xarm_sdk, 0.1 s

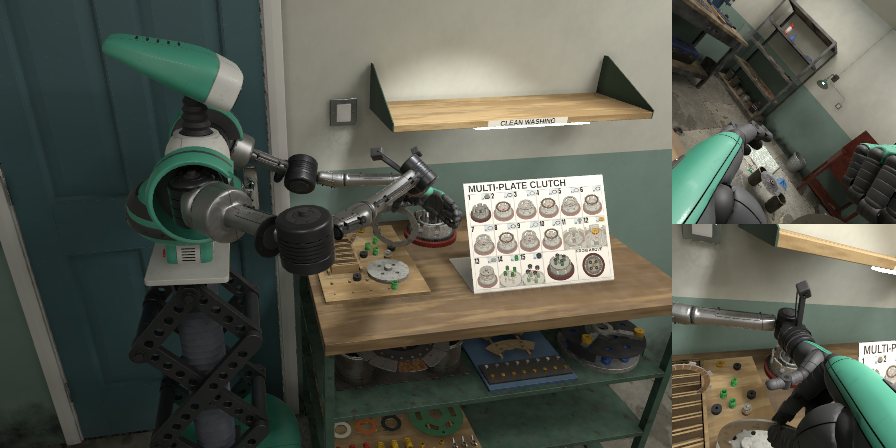R 487 -75 269, -24 39 -89, 61 77 18, 0, tips 16 41 124, 16 52 126, 6 45 63, -10 43 56, -22 42 51. L 568 -56 240, -60 -79 -8, -80 60 0, 96, tips 15 33 110, 21 -127 111, 4 -127 111, -12 -127 107, -29 -120 89. Base. Camera 143 -1204 801, 15 88 -44, 99 -17 0
right.set_servo_cartesian([486.8, -74.6, 269.4, 168.9, -25.0, 146.4])
right.set_gripper_position(0)
right.move_thumb(15.6, 40.5, 124.0)
right.move_index(16.4, 52.4, 125.6)
right.move_middle(6.4, 44.6, 63.2)
right.move_ring(-10.4, 42.8, 55.5)
right.move_little(-22.0, 41.6, 50.6)
left.set_servo_cartesian([567.7, -56.4, 240.2, -178.4, -85.6, -128.7])
left.set_gripper_position(850)
left.move_thumb(14.9, 33.2, 109.6)
left.move_index(20.8, -126.6, 110.6)
left.move_middle(3.8, -127.2, 110.9)
left.move_ring(-12.4, -127.3, 107.4)
left.move_little(-29.0, -120.0, 89.3)
base.move(0.0, 0.0, 0.0)

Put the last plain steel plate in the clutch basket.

right.set_servo_cartesian([535.9, -82.3, 283.4, 168.8, -24.4, 141.7])
right.move_thumb(18.4, 52.3, 120.0)
right.move_index(18.7, 40.8, 120.9)
right.move_ring(-10.2, 42.6, 55.6)
right.move_little(-21.6, 41.6, 50.6)
left.set_servo_cartesian([567.5, -56.3, 240.8, -177.8, -85.6, -129.3])
left.move_thumb(15.6, 32.9, 109.4)
left.move_index(20.5, -126.1, 110.1)
left.move_middle(3.8, -126.6, 111.1)
left.move_ring(-12.9, -127.9, 106.8)
left.move_little(-29.7, -122.1, 86.0)
base.move(0.1, 0.0, 0.0)
